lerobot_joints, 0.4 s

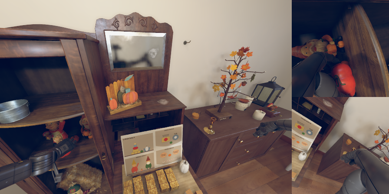R joints 62 105 -34 125 101 -74 20, 313 -396 487, 0 0 -100, 99 14 0, 96, tips 15 -12 123, 21 106 124, 4 106 125, -13 107 122, -28 104 102. L joints 33 85 -64 108 5 -40 27, 437 540 205, 30 72 -63, -90 44 8, 75, tips 16 -1 125, 21 -93 126, 4 -90 125, -12 -87 121, -27 -89 109. Torso joints 379. Base. Camera 82 7 769, 89 6 -45, 7 -100 0
{"right_j1.pos": 62.5, "right_j2.pos": 104.8, "right_j3.pos": -34.0, "right_j4.pos": 125.3, "right_j5.pos": 101.2, "right_j6.pos": -74.1, "right_j7.pos": 19.7, "right_grip.pos": 100, "right_thumb_x.pos": 14.9, "right_thumb_y.pos": -12.1, "right_thumb_z.pos": 123.1, "right_index_x.pos": 21.1, "right_index_y.pos": 105.7, "right_index_z.pos": 124.2, "right_middle_x.pos": 4.0, "right_middle_y.pos": 106.3, "right_middle_z.pos": 125.3, "right_ring_x.pos": -12.5, "right_ring_y.pos": 106.7, "right_ring_z.pos": 121.6, "right_little_x.pos": -28.1, "right_little_y.pos": 104.4, "right_little_z.pos": 102.2, "left_j1.pos": 33.3, "left_j2.pos": 85.1, "left_j3.pos": -64.3, "left_j4.pos": 107.6, "left_j5.pos": 5.3, "left_j6.pos": -40.4, "left_j7.pos": 27.2, "left_grip.pos": 78, "left_thumb_x.pos": 15.7, "left_thumb_y.pos": -1.3, "left_thumb_z.pos": 125.3, "left_index_x.pos": 21.2, "left_index_y.pos": -93.1, "left_index_z.pos": 125.6, "left_middle_x.pos": 4.3, "left_middle_y.pos": -89.8, "left_middle_z.pos": 125.4, "left_ring_x.pos": -12.2, "left_ring_y.pos": -87.5, "left_ring_z.pos": 121.2, "left_little_x.pos": -27.0, "left_little_y.pos": -89.3, "left_little_z.pos": 109.1, "t1.pos": 379.0, "forward.pos": 0.0, "left.pos": 0.0, "turn_left.pos": 0.0}

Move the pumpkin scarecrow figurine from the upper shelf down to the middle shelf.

{"right_j1.pos": 62.5, "right_j2.pos": 104.8, "right_j3.pos": -33.9, "right_j4.pos": 125.3, "right_j5.pos": 101.3, "right_j6.pos": -74.2, "right_j7.pos": 19.7, "right_grip.pos": 100, "right_thumb_x.pos": 14.9, "right_thumb_y.pos": -12.0, "right_thumb_z.pos": 123.1, "right_index_x.pos": 21.1, "right_index_y.pos": 105.6, "right_index_z.pos": 124.3, "right_middle_x.pos": 3.9, "right_middle_y.pos": 106.3, "right_middle_z.pos": 125.3, "right_ring_x.pos": -12.6, "right_ring_y.pos": 106.7, "right_ring_z.pos": 121.6, "right_little_x.pos": -28.1, "right_little_y.pos": 104.3, "right_little_z.pos": 102.2, "left_j1.pos": 31.9, "left_j2.pos": 79.1, "left_j3.pos": -69.5, "left_j4.pos": 96.7, "left_j5.pos": -13.7, "left_j6.pos": -35.2, "left_j7.pos": 45.4, "left_grip.pos": 62, "left_thumb_x.pos": 15.4, "left_thumb_y.pos": -21.7, "left_thumb_z.pos": 125.3, "left_index_x.pos": 20.2, "left_index_y.pos": -80.5, "left_index_z.pos": 126.6, "left_middle_x.pos": 4.7, "left_middle_y.pos": -81.3, "left_middle_z.pos": 124.6, "left_ring_x.pos": -12.3, "left_ring_y.pos": -88.1, "left_ring_z.pos": 121.2, "left_little_x.pos": -27.1, "left_little_y.pos": -89.3, "left_little_z.pos": 109.5, "t1.pos": 378.7, "forward.pos": 0.0, "left.pos": 0.0, "turn_left.pos": 0.0}
